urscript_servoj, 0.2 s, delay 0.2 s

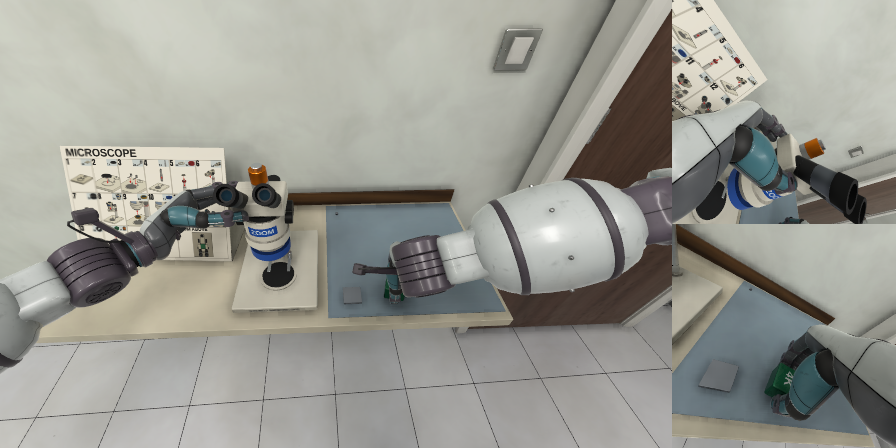R joints 124 47 -124 127 34 -75 113, 628 -168 781, 1 -1 -100, 96 -28 1, 43, tips 22 25 153, 33 89 155, 9 89 154. L joints 59 69 -47 120 38 -1 124, 684 166 997, 16 -99 0, -98 -16 13, 74, tips 18 -20 156, 33 -111 157, 9 -118 154. Torso joints 398. Base. Head -3 43. Camera 231 -5 1354, 73 -4 -68, -5 -100 0
servoj([2.1720, 0.8171, -2.1611, 2.2171, 0.6000, -1.3164, 1.9775]) # right
rq_move(162) # right
set_thumb([0.022, 0.025, 0.153]) # right
set_index([0.033, 0.089, 0.155]) # right
set_middle([0.009, 0.089, 0.154]) # right
servoj([1.0313, 1.2065, -0.8195, 2.1014, 0.6633, -0.0111, 2.1653]) # left
rq_move(96) # left
set_thumb([0.018, -0.020, 0.156]) # left
set_index([0.033, -0.111, 0.157]) # left
set_middle([0.009, -0.118, 0.154]) # left
set_torso([0.398])
set_base([0.000, 0.000, 0.0000])
set_head([-0.0534, 0.7456])

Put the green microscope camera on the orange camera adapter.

servoj([2.2132, 0.8275, -2.1489, 2.2390, 0.6462, -1.3276, 1.9569]) # right
rq_move(195) # right
set_thumb([0.023, 0.038, 0.151]) # right
set_index([0.033, 0.081, 0.153]) # right
set_middle([0.009, 0.083, 0.152]) # right
servoj([1.0137, 1.1976, -0.7998, 2.1002, 0.6595, -0.0213, 2.1631]) # left
rq_move(127) # left
set_thumb([0.020, -0.036, 0.155]) # left
set_index([0.032, -0.100, 0.158]) # left
set_base([0.000, 0.000, -0.0001])
set_head([-0.0505, 0.7470])
